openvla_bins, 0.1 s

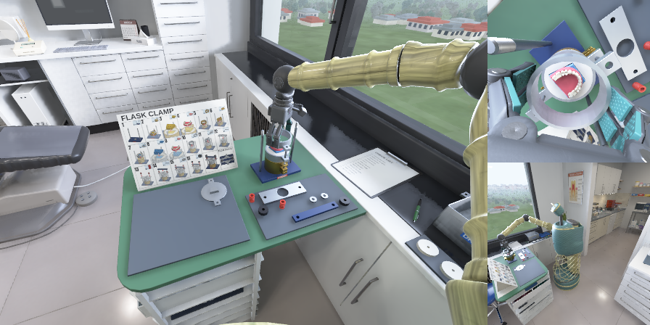R 138 -96 874, 0 77 64, -52 55 -66, 98. Base. Head -5 40. Camera 656, 0 -76 -64

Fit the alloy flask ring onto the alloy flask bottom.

128 130 129 128 128 128 201 128 128 128 128 128
